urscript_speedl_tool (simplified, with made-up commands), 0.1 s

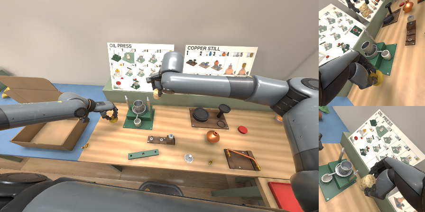R -9 381 435, 0 100 -1, -37 1 93, 39, tips 17 18 123, 26 73 125, 6 73 125, -14 43 56. L -280 521 361, 0 100 1, -73 0 -68, 9, tips 17 -33 123, 25 -59 125, 6 -58 124, -14 -42 56. Base. Camera 644, 0 76 65, 100 0 0

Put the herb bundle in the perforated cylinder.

right: speedl(in_tool([0.181, 0.129, 0.005, 0.00, -0.03, -0.32]), a=5)
right: rq_move(192)
right: set_thumb([0.000, 0.000, 0.000])
right: set_index([0.000, 0.000, 0.000])
right: set_middle([0.000, 0.000, 0.000])
right: set_ring([0.000, 0.000, 0.000])
left: speedl(in_tool([0.000, 0.000, 0.000, 0.00, 0.00, 0.00]), a=5)
left: rq_move(255)
left: set_thumb([0.000, 0.000, 0.000])
left: set_index([0.000, 0.000, 0.000])
left: set_middle([0.000, 0.000, 0.000])
left: set_ring([0.000, 0.000, 0.000])
set_base([0.000, 0.000, 0.00])
